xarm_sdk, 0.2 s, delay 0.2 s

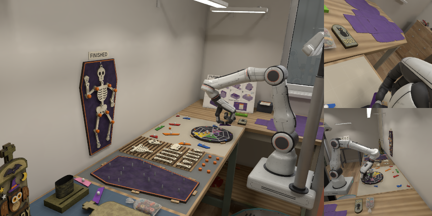R 455 -138 47, 0 -1 -100, -83 -56 0, 0, tips 25 52 154, 26 80 156, 9 64 89, -14 60 80, -32 59 73. Base. Camera -127 1536 641, 52 -81 -28, -83 -56 5
arm.set_servo_cartesian([455.2, -138.3, 46.5, 180.0, -0.5, -56.3])
arm.set_gripper_position(0)
arm.move_thumb(24.7, 52.1, 154.0)
arm.move_index(26.1, 80.3, 156.1)
arm.move_middle(9.2, 63.7, 88.9)
arm.move_ring(-14.1, 60.5, 80.0)
arm.move_little(-31.6, 59.4, 72.6)
base.move(0.0, 0.0, 0.0)

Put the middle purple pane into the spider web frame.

arm.set_servo_cartesian([448.2, -101.6, 47.0, 179.8, -0.4, -23.3])
arm.set_gripper_position(1)
arm.move_thumb(24.7, 55.7, 152.2)
arm.move_index(26.3, 76.6, 154.4)
arm.move_middle(9.1, 63.7, 88.8)
arm.move_ring(-14.3, 60.5, 80.4)
arm.move_little(-30.7, 59.2, 73.2)
base.move(-0.1, 0.2, 0.0)
